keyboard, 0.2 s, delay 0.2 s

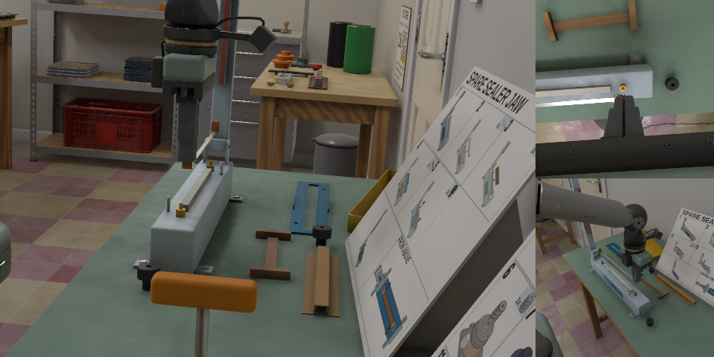R -84 214 1008, 1 100 1, -7 1 -100, 1. Base. Camera 360, 2 23 97, 100 -7 0

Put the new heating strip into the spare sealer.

> a1 f14 e1 x1
